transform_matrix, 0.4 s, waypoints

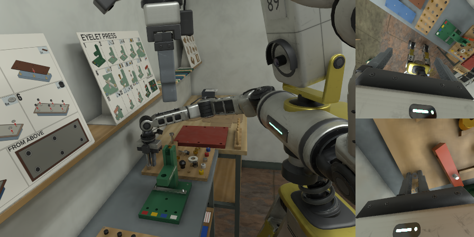R 505 -424 850, 0 0 -100, -91 41 0, 17. L 376 147 1347, 0 0 -100, 0 -100 0, 110. Base. Camera 369 530 1429, -1 -94 -35, -100 4 -8
right matrix: -0.405 -0.914 -0.002 0.505 -0.914 0.405 -0.001 -0.424 0.001 0.001 -1.000 0.850; gripper: 0.017
left matrix: 1.000 0.001 0.001 0.376 0.001 -1.000 -0.001 0.147 0.001 0.001 -1.000 1.347; gripper: 0.110
base: 0.000 0.000 0.000

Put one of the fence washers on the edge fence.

right matrix: -0.106 -0.953 0.284 0.487 -0.994 0.092 -0.064 -0.409 0.035 -0.289 -0.957 0.898; gripper: 0.000
left matrix: 1.000 0.001 0.001 0.376 0.001 -1.000 0.000 0.147 0.001 0.000 -1.000 1.347
